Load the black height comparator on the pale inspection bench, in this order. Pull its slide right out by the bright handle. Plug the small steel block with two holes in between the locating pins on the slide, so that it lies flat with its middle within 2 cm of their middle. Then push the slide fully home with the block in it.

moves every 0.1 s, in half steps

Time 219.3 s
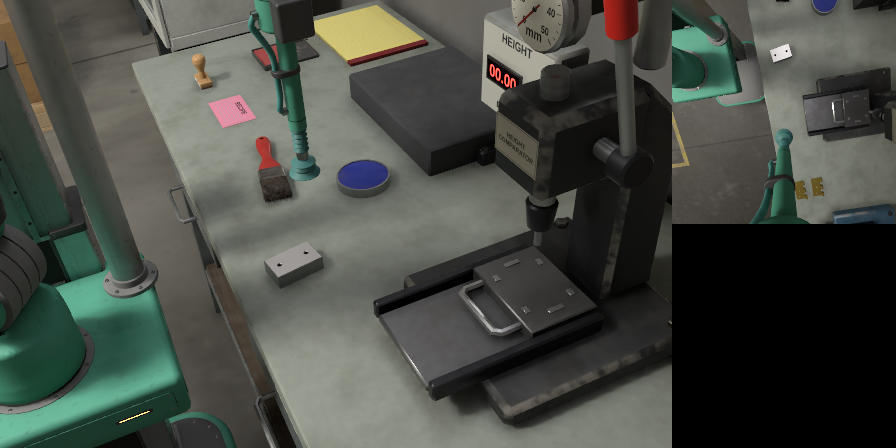C539 R480604400500600500592500538040e387549415

R498498498
R510512501502500496500
R531534505505500487500
R547554509508500481500
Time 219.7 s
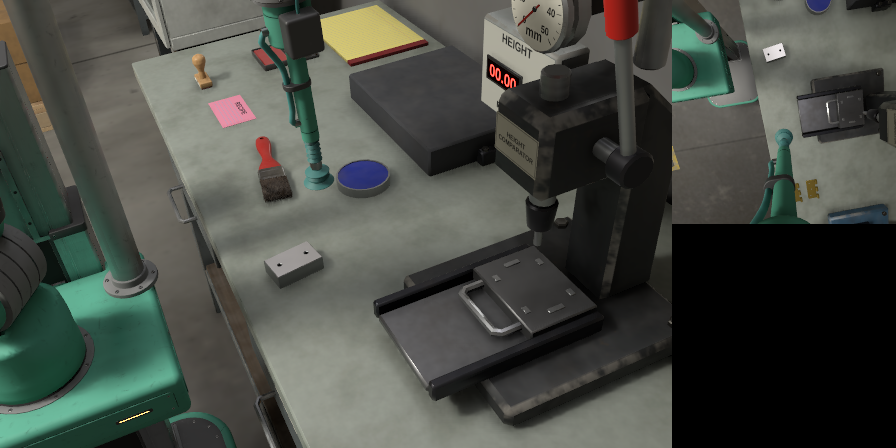C539 R484610401506600502592494538040e386549415

R557566510510500477500
R564572514509500475500
R566572513511500473500
R566572513511500473500
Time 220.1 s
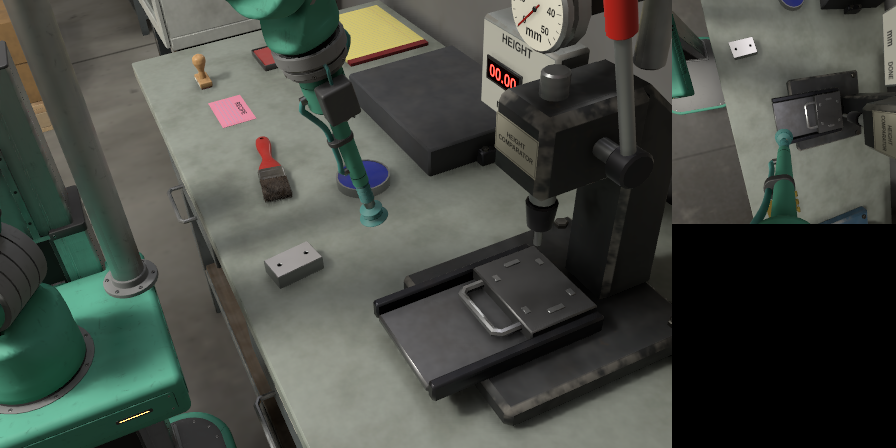C539 R499626404523597510589475537040e386550414

R564572512511500473500
R564572512509502471500
R564572512509502471500
R564572514511500473500
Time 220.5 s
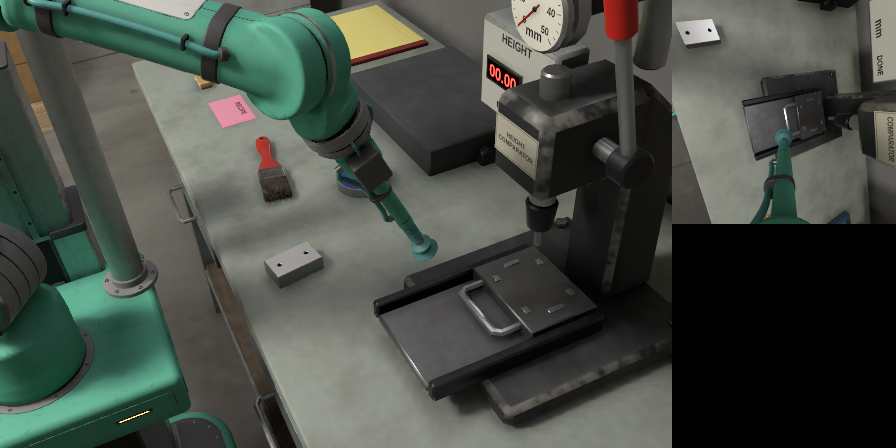C539 R513642407541590517583455533040e389551413

R564574514511498473500
R560572514508500477500
R554568513505500485500
R544558514501500492500
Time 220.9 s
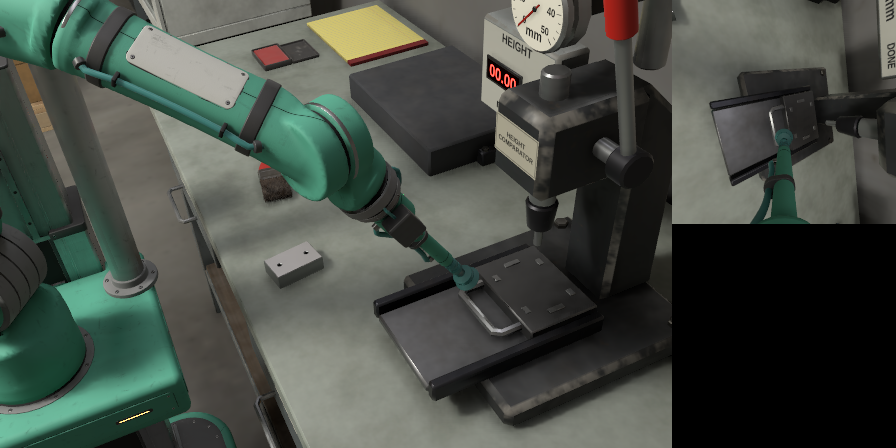C539 R526658410552583522577444531040e398555411

R531548513
R517528508
R506510501
R500498500
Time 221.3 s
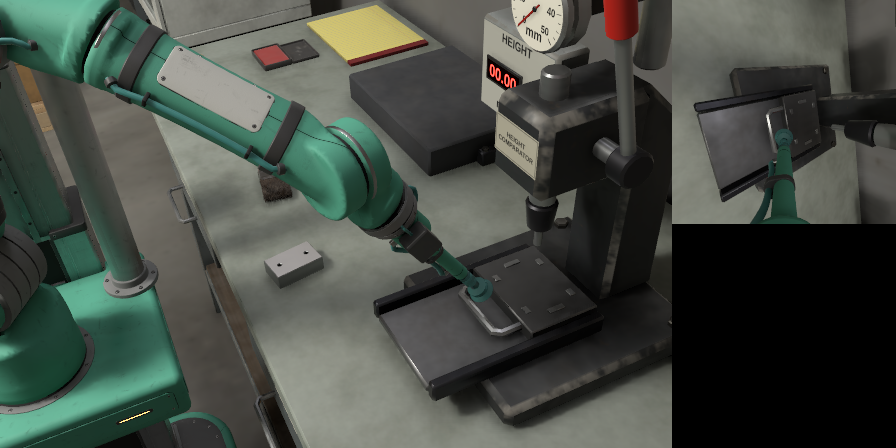C539 R530664411553582521576443531040e404558411

hold
hold
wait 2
R496494498
hold
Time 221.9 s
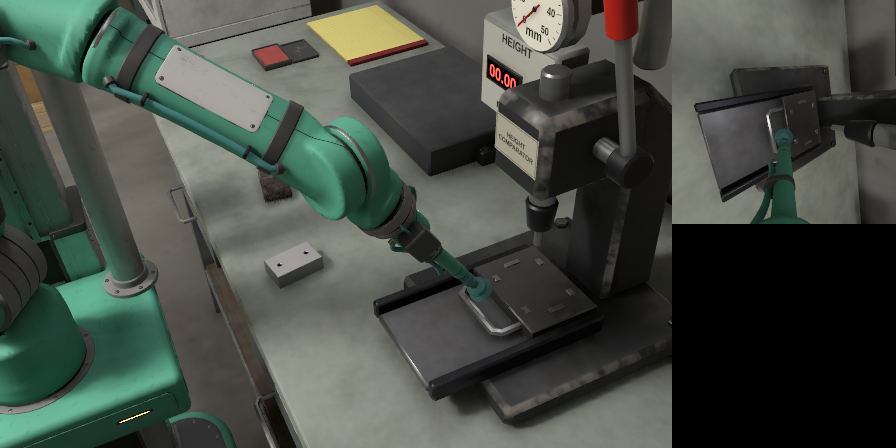C539 R529663411553582521576443531040e404558411

hold
hold
R508512503
R519528508
R521534510
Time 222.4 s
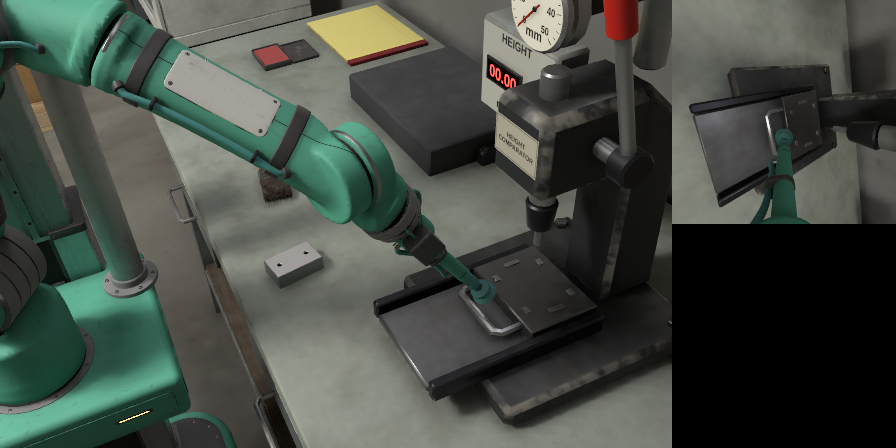C539 R531665412553582521576443531040e407559411

R517528506
R511520505
R504512502
R492508497
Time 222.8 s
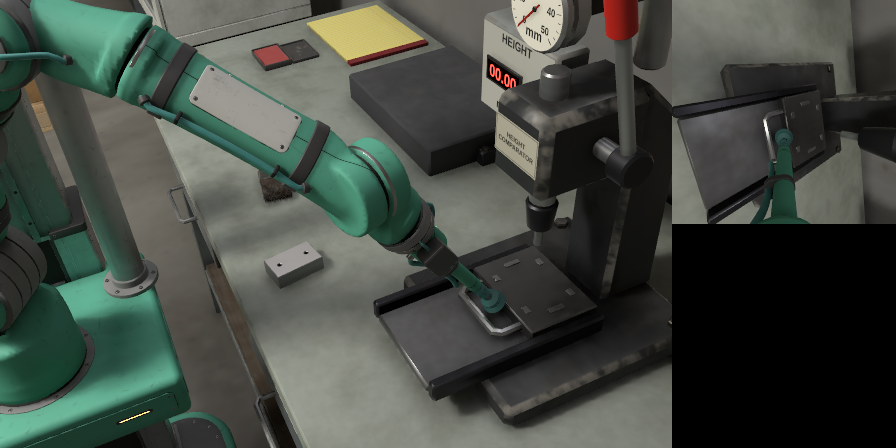C539 R535672413553582521576443531040e411562411

R479506492
R466500485
R452500481
R433500473
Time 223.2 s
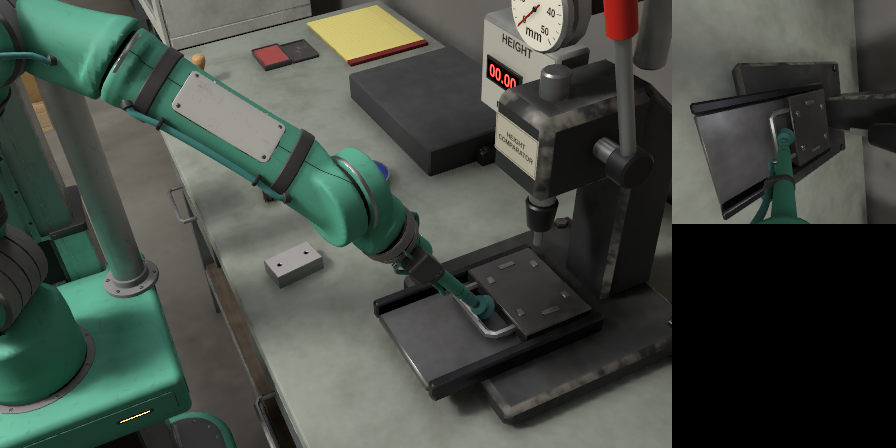C539 R530673412553582521576442531040e407560410

R422498468
R416498466
R416498466
R416498466
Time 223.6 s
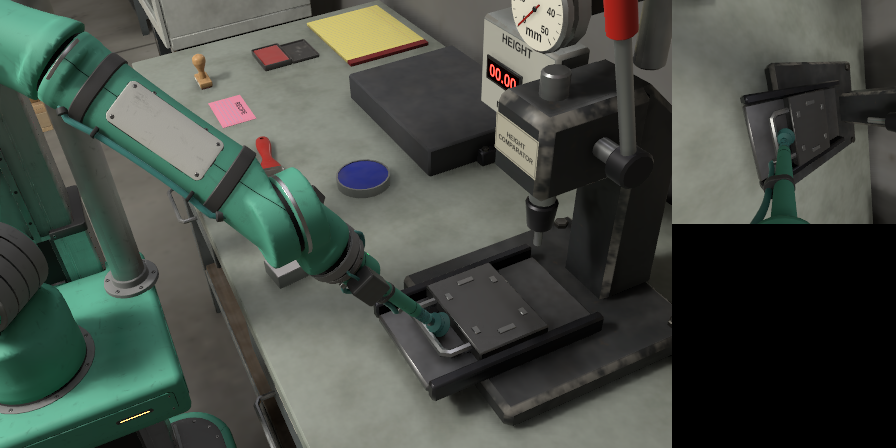C539 R513673405554582522575442531040e394557410

R418498468500500502500
R431498473
R448498479
R462498486
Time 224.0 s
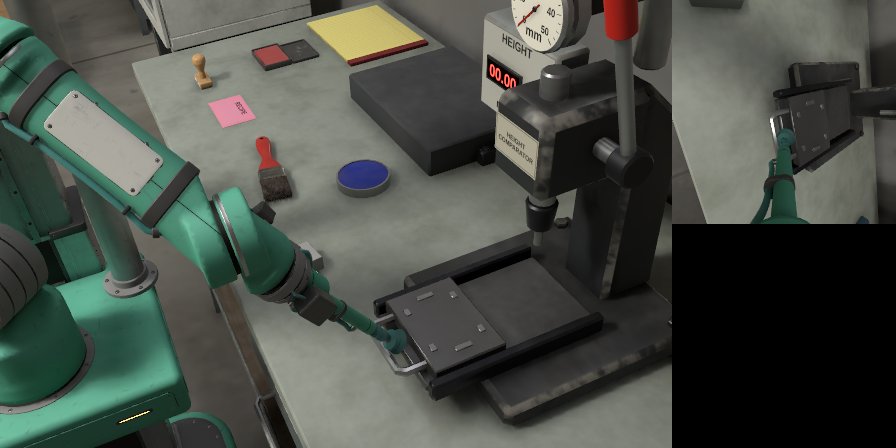C539 R499673399554582522575442531040e385555411

R473498489
R483498494
R485498495
hold
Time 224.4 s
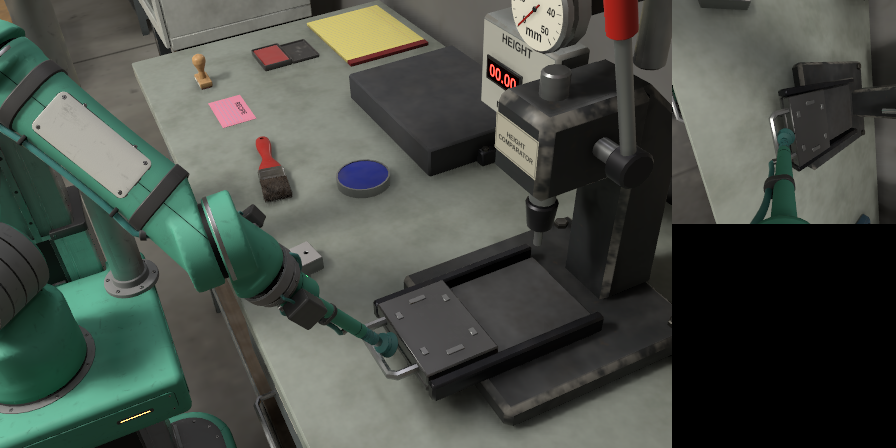C539 R497673398554582522575442531040e383555412

hold
R500494500
R509486505
R502468504
R488456501500504502500
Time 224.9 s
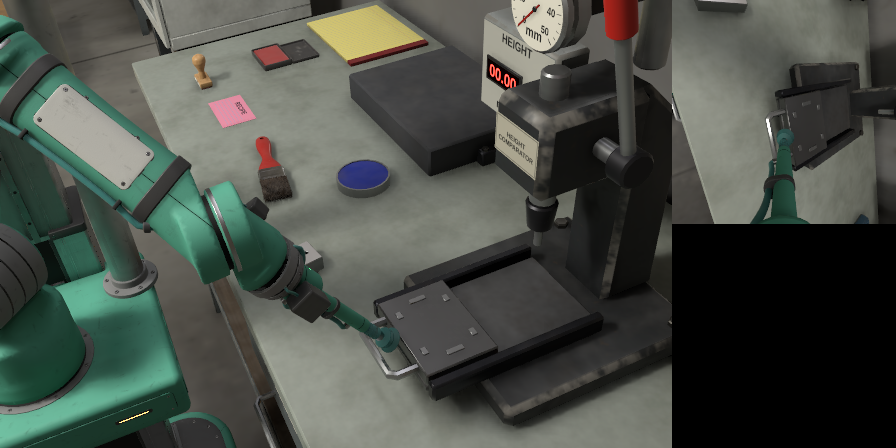C539 R498671399553582522576443531040e382554412

R479456510503514506500
R478460524503522510500
R479470534503524512500
R478480538505526514500
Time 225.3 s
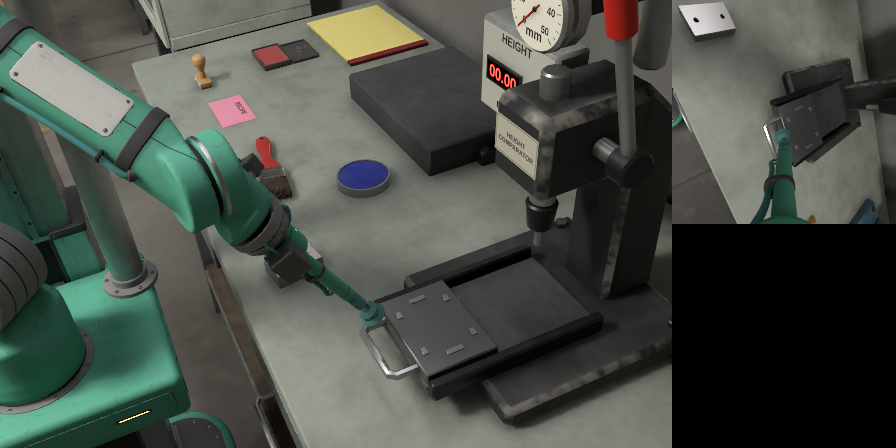C539 R494662403551585516583447519040e374551416

R476490541505526514500
R472494543505526514500
R472496545505528514500
R471500547505530514500
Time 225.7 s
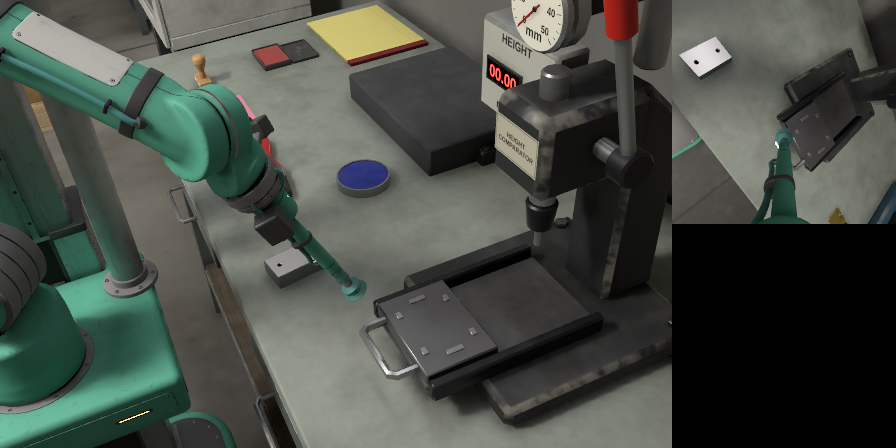C539 R488660413545589509589455500040e368550418

R471500549505530514500
R469500551507530513500
R467500554508532515500
R466500556506534516500
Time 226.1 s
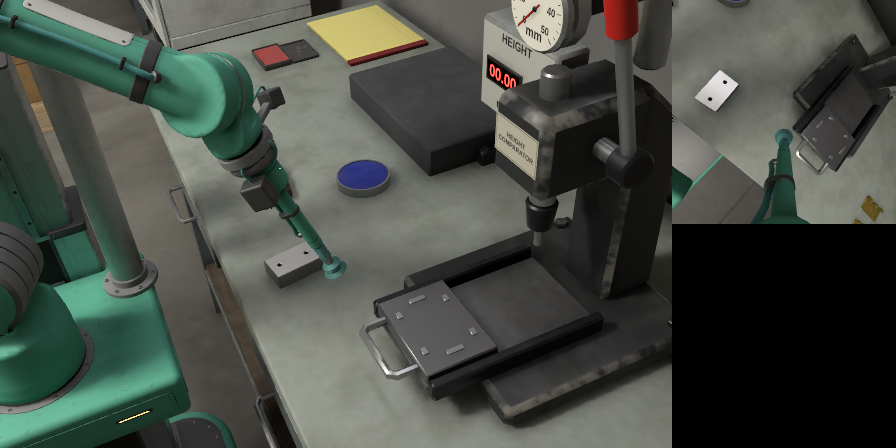C539 R482661424537593503591465477040e366550418

R466500558506534516500
R466498558508534517500
R466498558508536517500
R466500558508536515500
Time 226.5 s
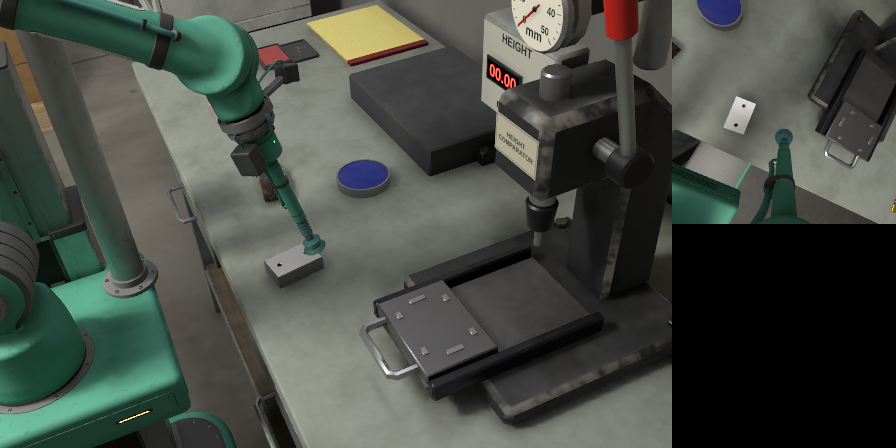C539 R474661437525597498585477452040e369550418

R466500558508534515500
R466500556508534517500
R467504554508534517500
R471514545506534517500
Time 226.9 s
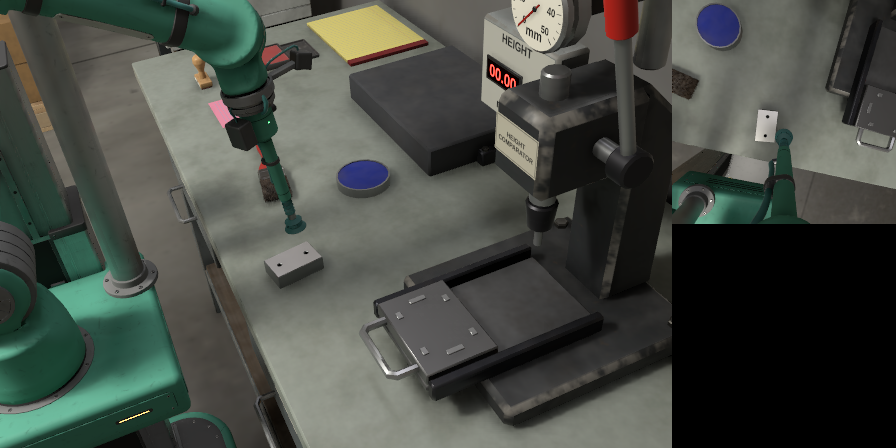C539 R467661450513599497571489431040e374550420

R477524535506534516500
R486532524507530513500
R493534511505524512500
R496526502505518508500
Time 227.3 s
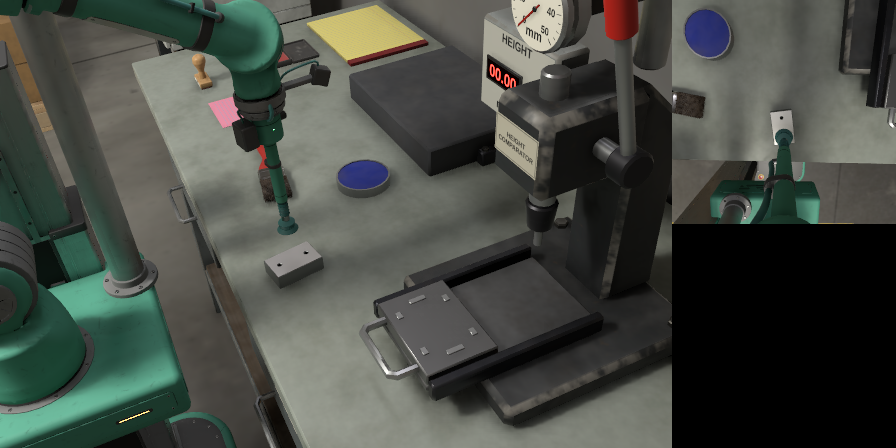C539 R464668456502600499554498416040e382551423

R498512500502508504500
hold
hold
R498520498
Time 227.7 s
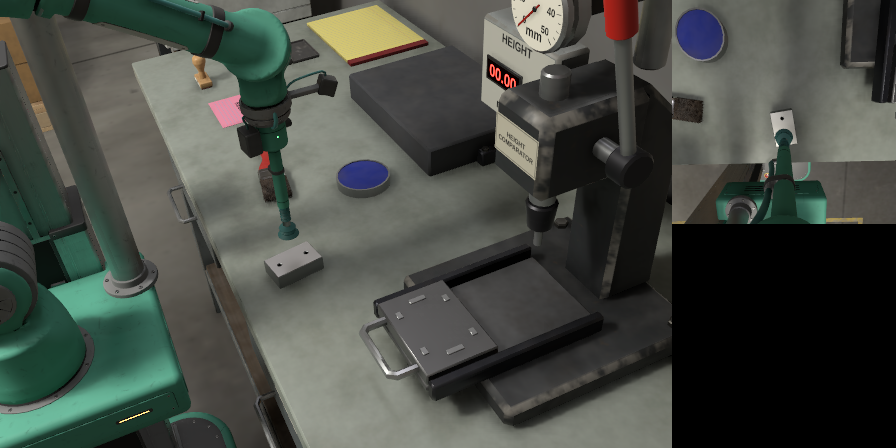C539 R464670456500600500551500414040e383551424

R498542496
R498548496500502500500
R498542498502502500460e519502508
R498532498e517500506
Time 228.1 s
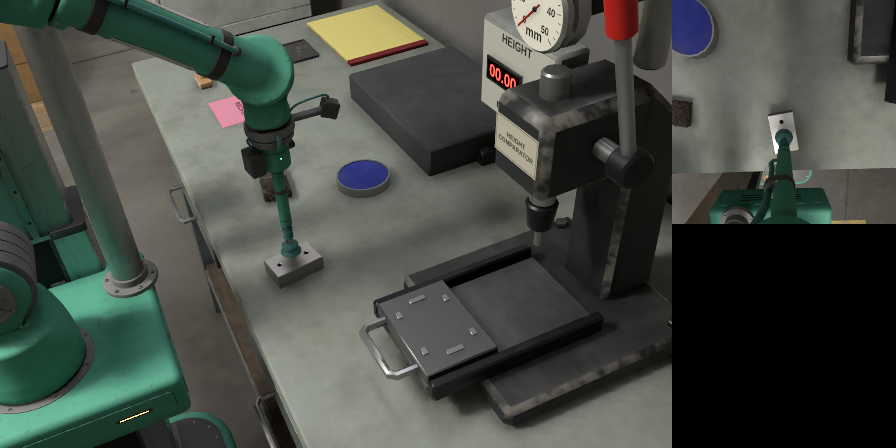C539 R464678456500600500551500414040e387552425

R498524498
R500516500
R500508500
hold
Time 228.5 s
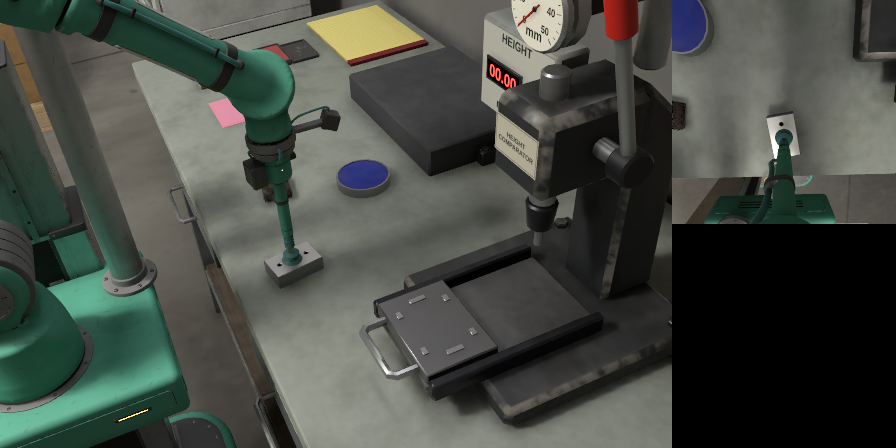C539 R463683456500600500550500414000e389553426

hold
R500486498500498500500
R500466498500494500500
R502438500500484500500
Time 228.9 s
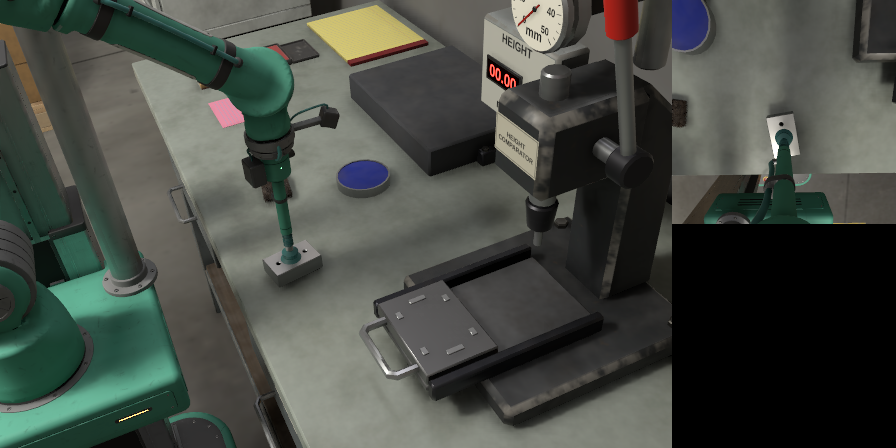C539 R463681456500600500552500415000e388552426

R502416500500476500500
R504410498500470498500
R507414493500466500500
R516426484500464500500
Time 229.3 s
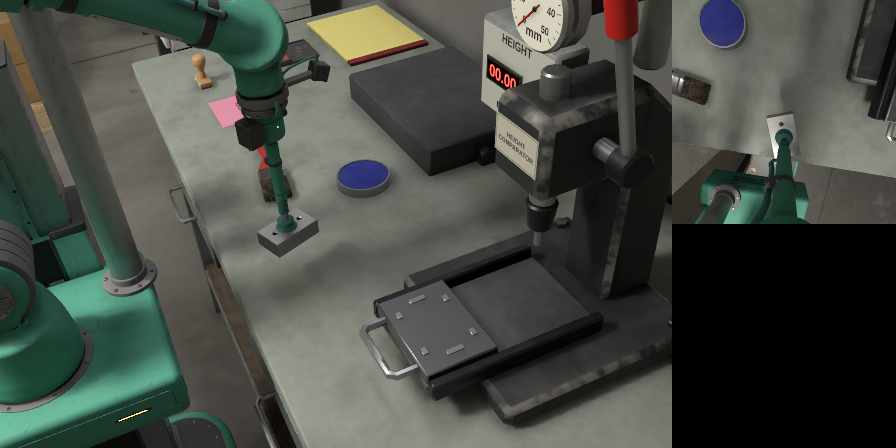C539 R464666455500600500567500426000e381550423

R526440475500464500500
R538458462500464500500
R549474451500464500500
R556486442500464500500
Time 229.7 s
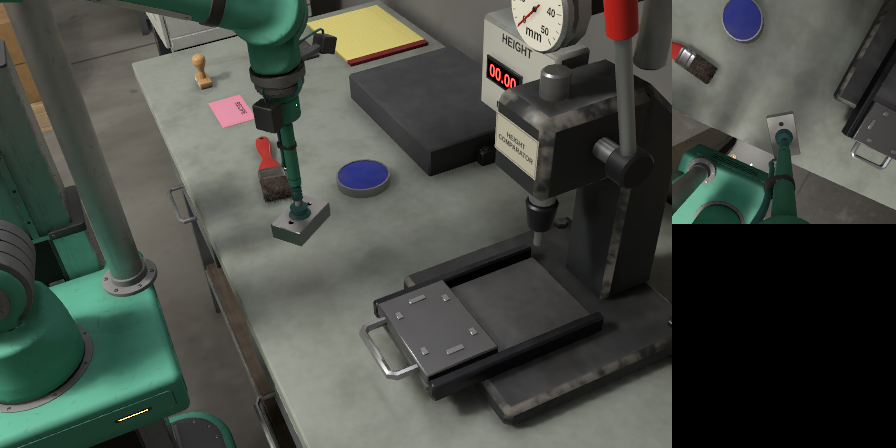C539 R472655447500600500586500450000e384549422

R560492438500464498500
R564496435500464498500
R562496435500464498500
R562494435498464498500
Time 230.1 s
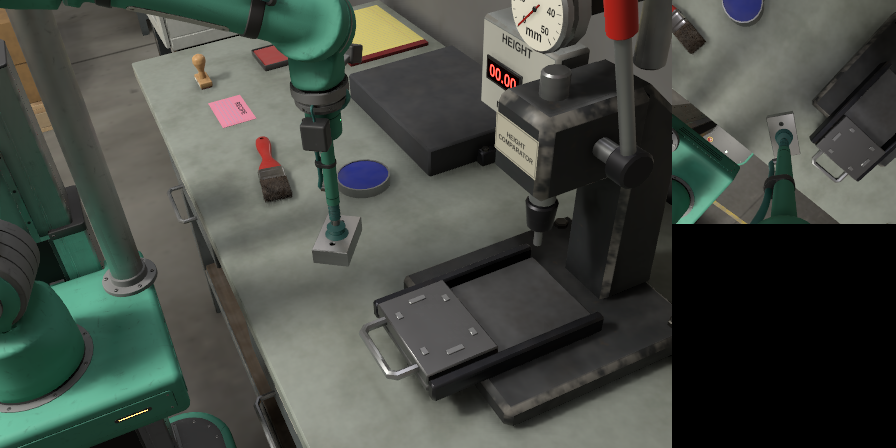C539 R485655434500600501597501475000e394551421

R562494437498464498500
R562494437500464500500
R562494435500466500500
R562494435500466498500
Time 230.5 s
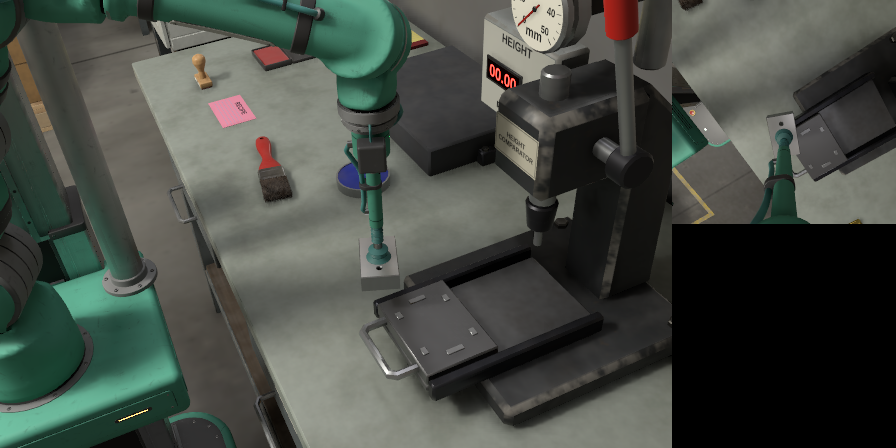C539 R499655420499600501600501502000e406555418

R560496438500464498500
R556500440498464498500
R551506446498466498500
R533514466500472498500
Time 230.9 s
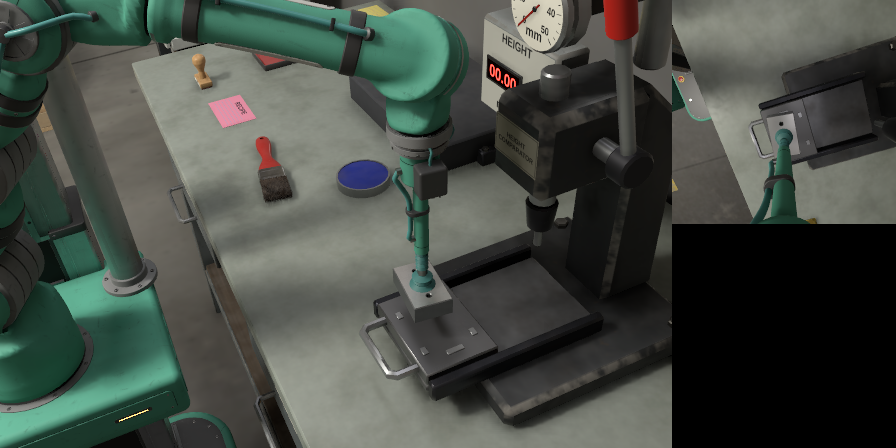C539 R510656408500600500597500525000e418561414

R514522484500480500500
R504512496500490500500
R500500500
hold
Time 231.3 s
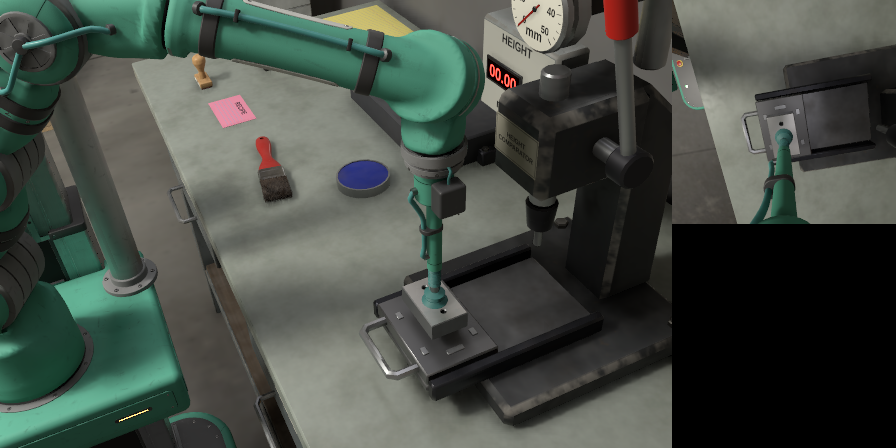C539 R514660405500600500593500537000e420562413

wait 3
R500494498
R502496498
hold
hold
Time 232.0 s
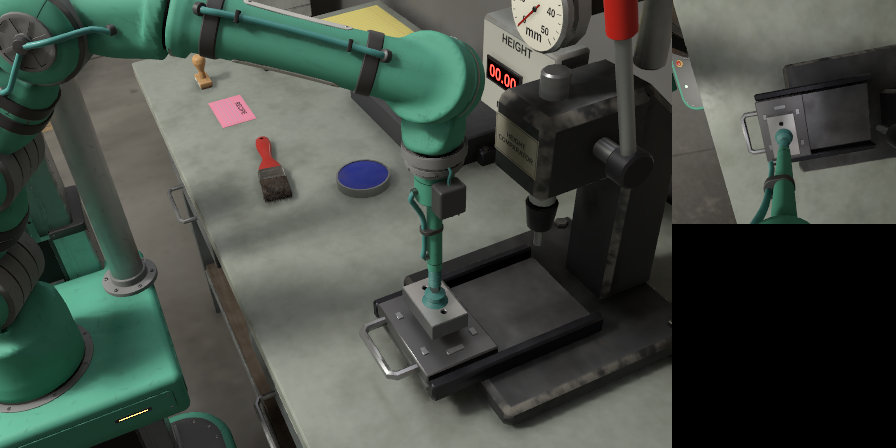C539 R514660405500600500593500537000e421563413

hold
R500502498
R500514498
R500518498
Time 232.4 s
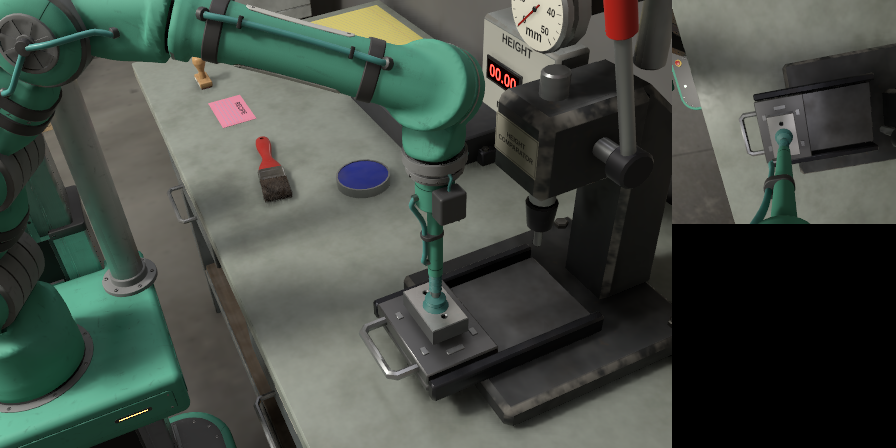C539 R514663405500600500593500537000e421563413

R500512498
R498508498
R498508500500500500530
R498504500
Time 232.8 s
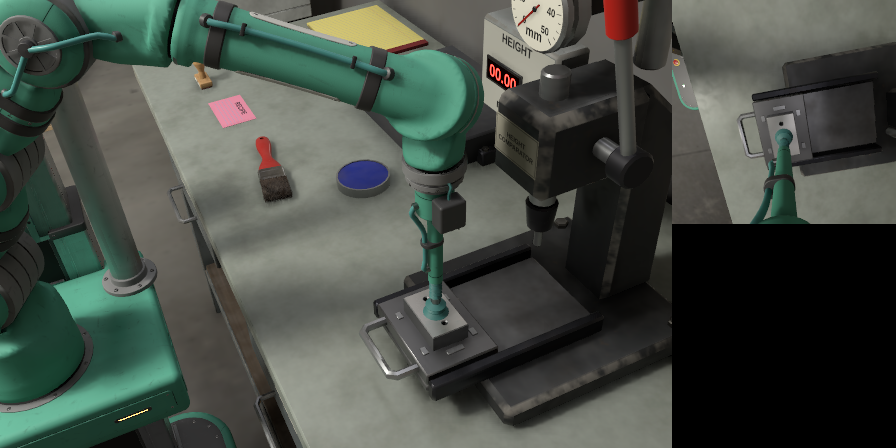C539 R514665405500600500593500537000e422563413

hold
hold
hold
hold
hold
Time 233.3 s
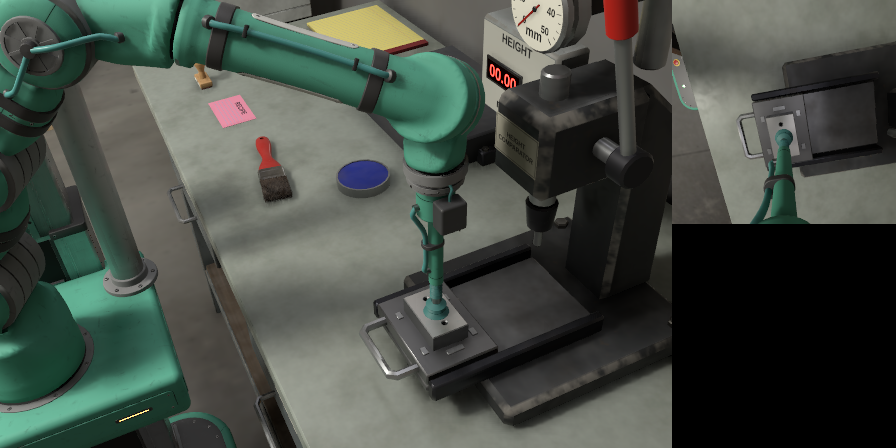C539 R514666405500600500593500537040e422563413

hold
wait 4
R492474497
R481456492500500498500
R452468481501500494500
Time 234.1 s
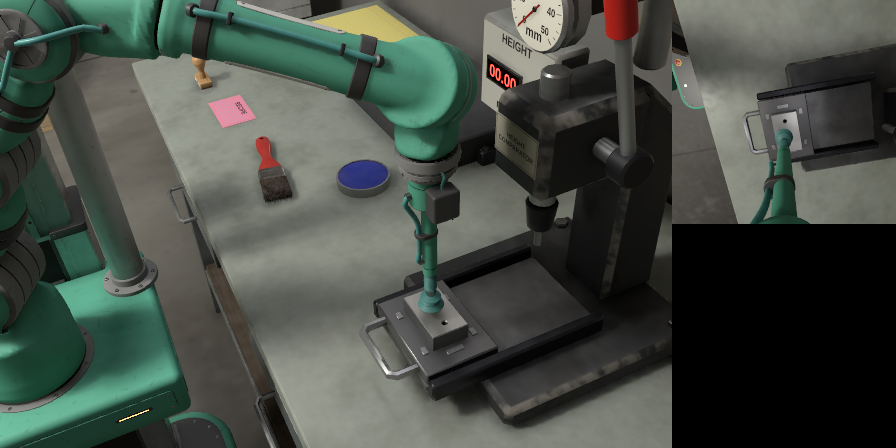C539 R511660404501600500593499537040e419561413

R422496470503500494500
R406510464505500491500
R404518462503500492500
R416522466503500494500
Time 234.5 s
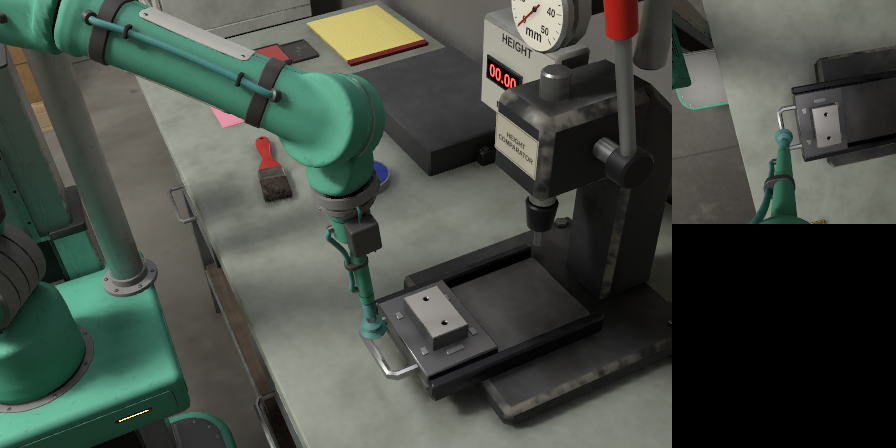C539 R492663396508600503592491537040e399553412

R433528475502498496500
R460536484500500498500
R485540495500500500500
R506538501
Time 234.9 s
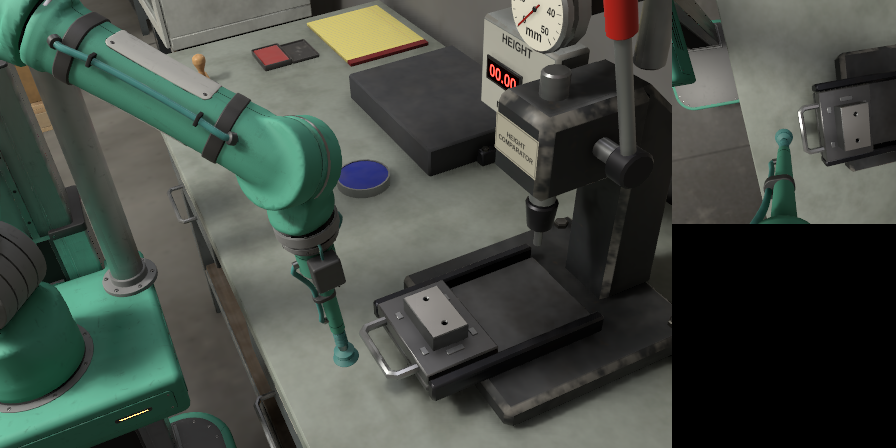C539 R485672393510599504592489537040e393552412

R517528506
R525514511
R534504515
R548498519
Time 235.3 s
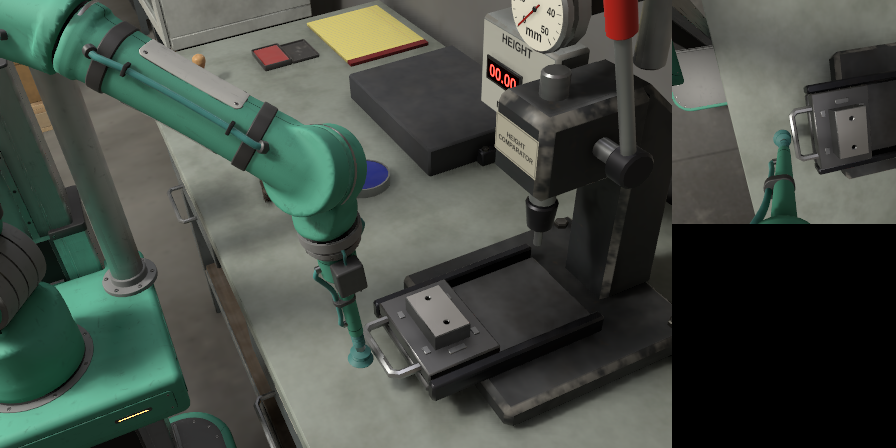C539 R491675396509600504592490537040e399554411

R565496525
R578498530
R580498532
R582496532
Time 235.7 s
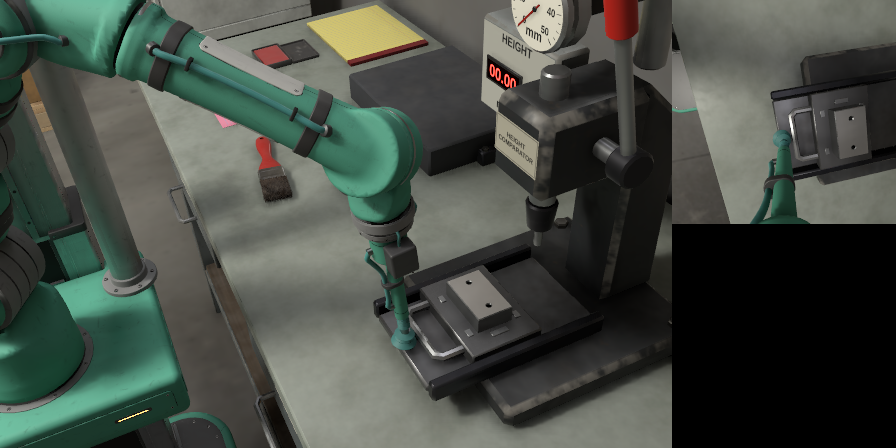C539 R506675402509600504592490537040e411559411

R582496532
R580496530
R571496527
R550496519
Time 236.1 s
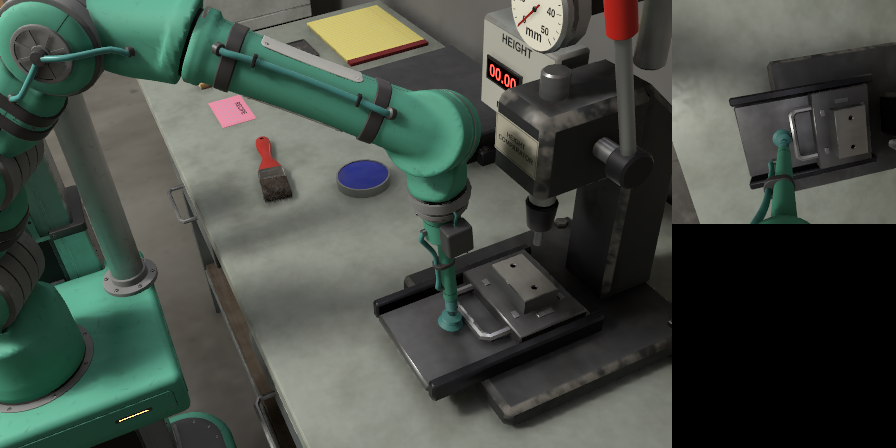C539 R522675408509600504592491538040e424566413

R529496511
R517496506
R513498505
R508496503
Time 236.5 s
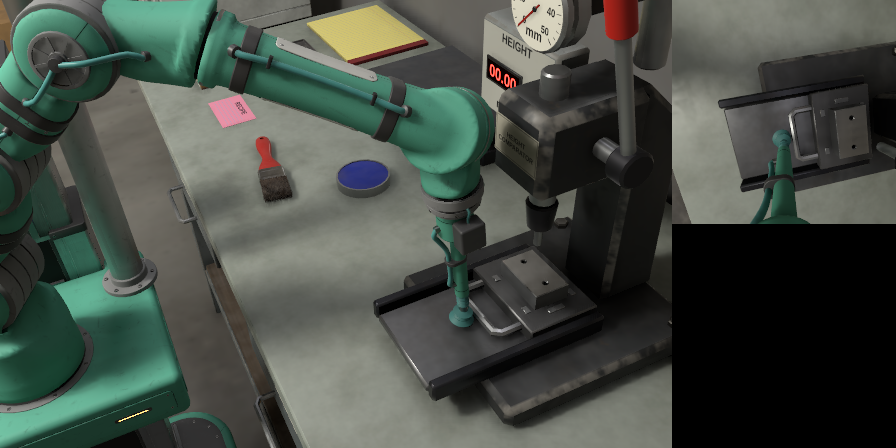C539 R524675409509600504592490537040e427568413

hold
hold
hold
R489494495
R471490487
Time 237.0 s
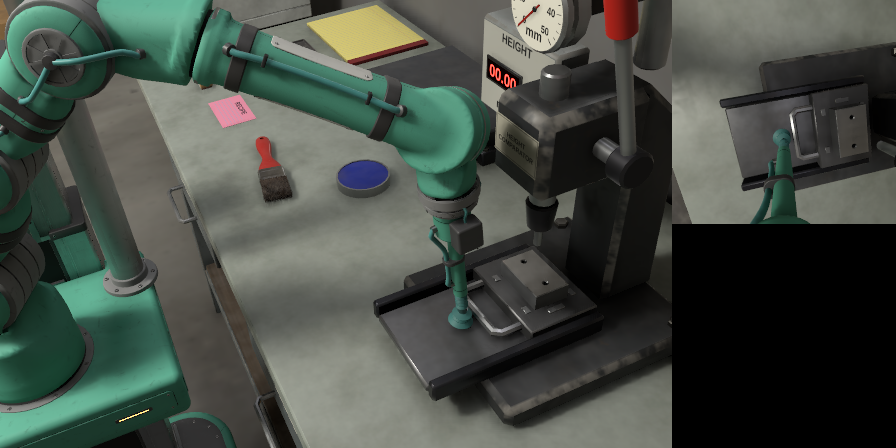C539 R524675409510599504592490538040e425567413

R454478483
R452458481
R450440479
R448430479
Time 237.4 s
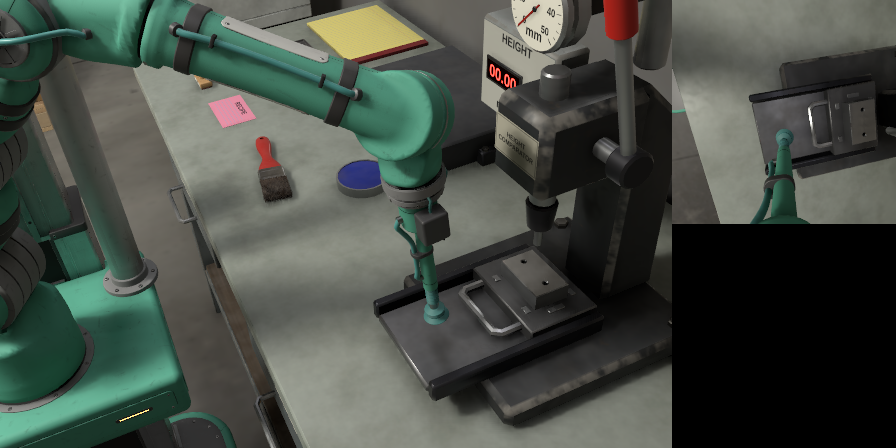C539 R514667405510599504592489537040e415560412

R450424479
R452426481
R460442484
R471460489
